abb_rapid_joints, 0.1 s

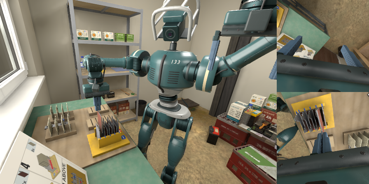R joints 90 46 -84 109 -88 96 -4, 434 -181 1050, 0 0 -100, 92 -39 1, 2. L joints -12 134 37 96 136 -101 30, 372 309 1306, 0 0 -100, 0 100 0, 110. Torso joints 452. Base. Camera 755 288 1350, -76 -54 -36, -59 80 5
T_ROB_R: MoveAbsJ [90.1,45.8,-84.3,108.9,-88.5,95.5,-4.0], vmax, fine, tool0;
T_ROB_R: g_MoveTo 2.5;
T_ROB_L: MoveAbsJ [-11.7,134.4,36.7,95.8,136.0,-100.6,29.9], vmax, fine, tool0;
T_ROB_L: g_MoveTo 110.0;
Set_torso [452.3];
Set_base [0.0,0.0,0.0];

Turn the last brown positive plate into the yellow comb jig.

T_ROB_R: MoveAbsJ [88.6,46.0,-85.0,109.1,-90.0,94.1,-4.0], vmax, fine, tool0;
T_ROB_R: g_MoveTo 0.5;
Set_base [-0.2,0.0,0.0];
